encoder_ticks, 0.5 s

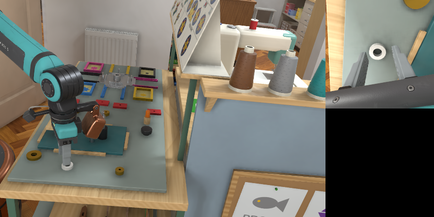R joints 47 16 89 0 75 -63, 577 -547 50, 0 0 -100, -28 96 0, 42. Camera 641 -1324 620, 22 86 -46, 97 -19 11
2579,2231,3063,2049,2898,1334,42

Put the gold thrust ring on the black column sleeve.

2609,2133,3191,2049,2869,1155,60
